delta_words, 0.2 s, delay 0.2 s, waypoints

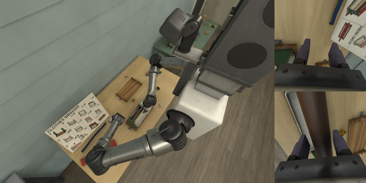R 82 1049 483, -33 94 4, -77 -29 57, 58. L -148 1062 357, -30 94 16, -79 -34 52, 46. Base. Camera 1203, 4 85 53, 100 -4 0

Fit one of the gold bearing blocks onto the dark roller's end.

R right 10 up 50 away 30 cw 5 tipleft 1 L right 40 down 20 away 90 tipnear 5 cw 15 tipright 4 B500500500
